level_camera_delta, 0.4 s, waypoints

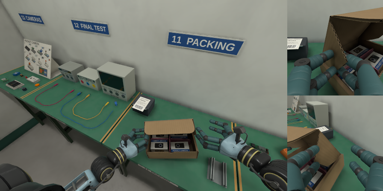R 256 432 272, -43 33 84, 88 -4 47, 58, tips 19 -37 131, 19 37 131, -19 37 131, -19 -39 131. L 7 516 298, 71 12 70, 71 -10 -70, 0, tips 19 6 131, 19 -9 130, -19 -4 130, -19 10 132. Base. Camera 635, 0 67 74, 100 0 0

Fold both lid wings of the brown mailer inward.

R413449483478451465501t500500500i500501500m500500500r500503500 L500503497500502500500t499482489i500522490m500516492r500469480 B500500500
